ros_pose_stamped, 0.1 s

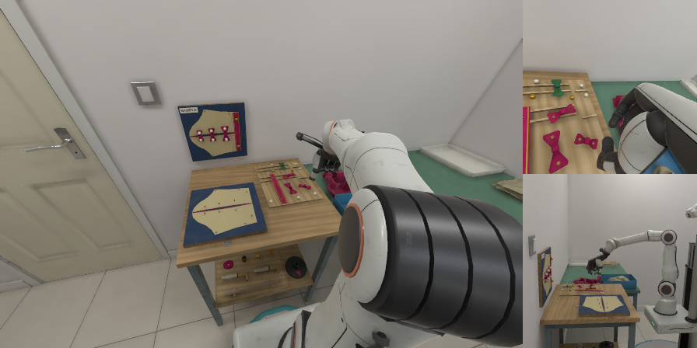R 570 -237 88, 10 14 -98, 72 -69 -2, 9, tips 24 45 155, 25 88 157, 9 62 105, -14 57 94, -31 56 85. Base. Head -14 37. Camera 25 135 553, 78 -19 -60, -24 -97 0
pose: {position: {x: 0.5697, y: -0.2366, z: 0.0879}, orientation: {x: -0.917, y: -0.390, z: -0.075, w: 0.044}}
gripper: {position: 0.0087}
thumb: {thumb_x: 0.0245, thumb_y: 0.0450, thumb_z: 0.1547}
index: {index_x: 0.0252, index_y: 0.0885, index_z: 0.1570}
middle: {middle_x: 0.0088, middle_y: 0.0615, middle_z: 0.1054}
ring: {ring_x: -0.0142, ring_y: 0.0570, ring_z: 0.0937}
little: {little_x: -0.0306, little_y: 0.0557, little_z: 0.0847}
base: {forward: 0.0000, left: 0.0000, turn_left: 0.000}
head: {pan: -0.238, tilt: 0.638}

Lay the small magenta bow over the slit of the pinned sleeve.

pose: {position: {x: 0.5678, y: -0.2287, z: 0.0689}, orientation: {x: -0.894, y: -0.447, z: -0.015, w: 0.010}}
index: {index_x: 0.0252, index_y: 0.0881, index_z: 0.1569}
middle: {middle_x: 0.0087, middle_y: 0.0615, middle_z: 0.1058}
ring: {ring_x: -0.0138, ring_y: 0.0578, ring_z: 0.0939}
little: {little_x: -0.0303, little_y: 0.0558, little_z: 0.0847}
base: {forward: 0.0000, left: 0.0001, turn_left: 0.000}
